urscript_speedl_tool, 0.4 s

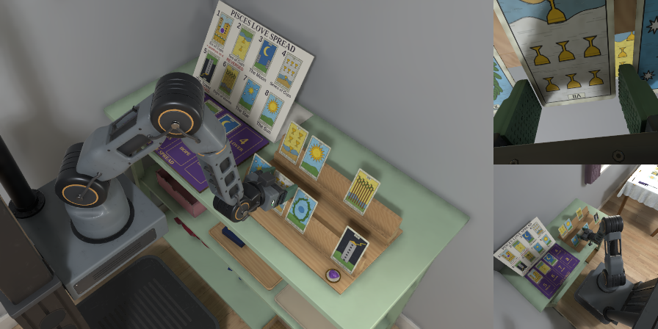R 94 1014 792, 68 36 64, -68 0 73, 73. Base. Camera 1121, 0 76 64, 100 0 0

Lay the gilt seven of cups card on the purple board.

speedl(in_tool([-0.001, 0.000, 0.012, 0.00, 0.00, 0.00]), a=5)
rq_move(57)
set_base([0.000, 0.000, 0.000])
